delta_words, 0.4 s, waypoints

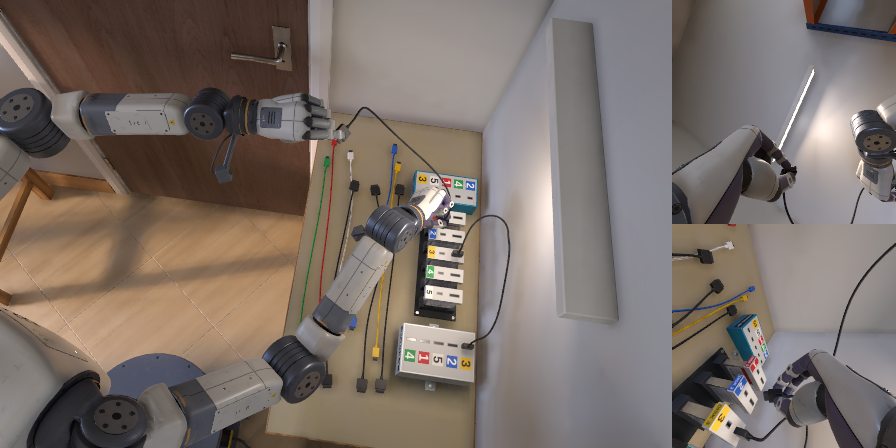R 275 1016 461, 69 71 -9, 14 -1 99, 1, tips 14 39 123, 24 55 126, 5 55 125, -10 43 56, -22 42 51. L 31 756 504, 86 47 19, -51 74 44, 0, tips 15 -38 124, 17 -57 125, 6 -46 62, -10 -43 56, -22 -42 51. Base. Camera 2000, 4 91 40, 100 -4 0

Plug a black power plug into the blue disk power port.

R right 48 down 35 near 6 tipaway 1 tipright 1 close 1t504524489i497486494m500488494r500499500l500500500 L right 10 down 15 away 34 tipaway 4 ccw 1 tipleft 4t501491497i501509497m500500500r500500500l500500500 B500500500
